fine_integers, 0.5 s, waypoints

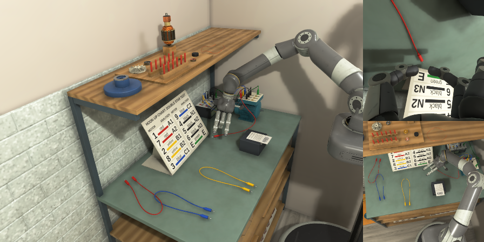R 723 -77 79, 17 21 -96, -39 91 13, 21, tips 0 -23 158, 30 125 157, 0 21 160, -30 123 158. Base. Camera 160 1200 910, 47 -73 -49, -86 -51 -6
72280,-7663,7887,-5708,28675,2566,2069,0,-2337,15806,3034,12463,15681,0,2062,15998,-3034,12344,15819,0,0,0

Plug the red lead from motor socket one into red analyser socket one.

73406,-7447,5530,-11231,26540,2455,2074,0,-2325,15811,3034,12488,15658,0,2072,16009,-3034,12540,15675,-1,0,3
